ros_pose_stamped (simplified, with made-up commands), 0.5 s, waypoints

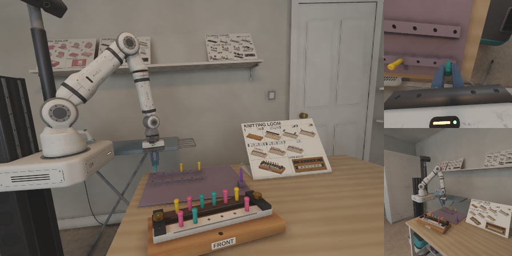R 364 211 90, 0 0 -100, -98 -22 0, 14. Base. Camera 550 -695 406, 2 99 -15, 100 -3 -6
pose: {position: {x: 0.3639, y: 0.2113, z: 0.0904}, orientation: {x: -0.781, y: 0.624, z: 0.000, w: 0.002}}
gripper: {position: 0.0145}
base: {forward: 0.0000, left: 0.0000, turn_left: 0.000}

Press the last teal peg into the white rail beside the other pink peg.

pose: {position: {x: 0.4787, y: 0.0566, z: 0.1234}, orientation: {x: -0.781, y: 0.625, z: -0.001, w: 0.001}}
gripper: {position: 0.0005}
base: {forward: -0.0001, left: 0.0000, turn_left: 0.000}
